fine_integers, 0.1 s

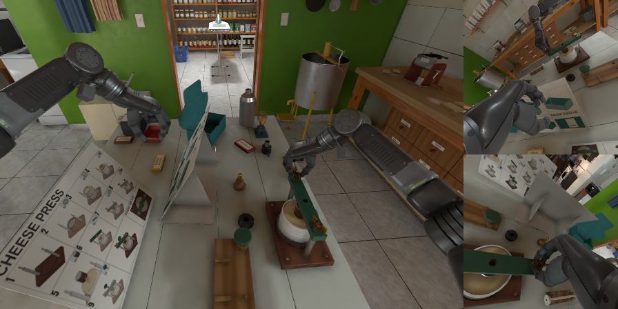R 561 -267 191, 0 -1 -100, 41 91 -1, 12, tips 12 31 124, 24 58 125, 6 60 125, -10 43 56, -22 42 51. L 601 162 337, 0 0 -100, -20 98 0, 31, tips 15 -24 124, 23 -70 125, 6 -70 125, -10 -40 66, -22 -40 59. Base. Camera 82 -9 667, 78 -8 -62, -10 -99 0
56135,-26747,19069,-6625,-30705,84,1244,1167,3130,12374,2411,5752,12542,579,5995,12456,-992,4313,5566,-2187,4193,5071,60128,16163,33748,-3156,31251,-5,3102,1508,-2379,12406,2348,-6959,12542,584,-7004,12466,-978,-4035,6602,-2153,-3955,5911,0,0,0

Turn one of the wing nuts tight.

56111,-26798,19050,-12727,-28686,-60,0,1467,4230,12074,2311,5352,12342,579,5395,12156,-1005,4337,5553,-2114,4110,5140,60110,16111,33761,-3157,31248,10,3071,1500,-2405,12403,2350,-6951,12523,585,-7043,12470,-982,-4025,6527,-2148,-3961,5891,-3,-4,2
